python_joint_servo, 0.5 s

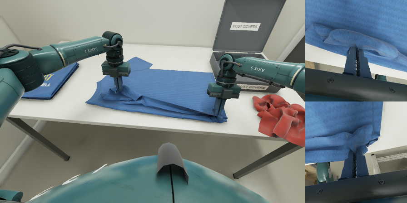R joints 84 31 -105 63 -73 93 -150, 488 -236 853, -42 -1 -91, 1 -100 0, 4. L joints 82 26 -91 58 -90 91 -148, 564 214 885, -16 2 -99, 0 -100 -2, 4. Torso joints 398. Base. Head 6 49. Camera 107 8 1323, 66 7 -75, 10 -99 0
right.servo_j([1.464, 0.533, -1.840, 1.095, -1.282, 1.619, -2.620])
right.gripper.move(0.004)
left.servo_j([1.431, 0.461, -1.592, 1.009, -1.565, 1.580, -2.591])
left.gripper.move(0.004)
torso.move(0.398)
base.move(0.000, 0.000, 0.000)
head.move(0.102, 0.850)

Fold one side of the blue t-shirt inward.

right.servo_j([1.574, 0.682, -1.880, 1.412, -1.324, 1.502, -2.459])
right.gripper.move(0.006)
left.servo_j([1.543, 0.649, -1.587, 1.450, -1.528, 1.614, -2.340])
left.gripper.move(0.000)
torso.move(0.393)
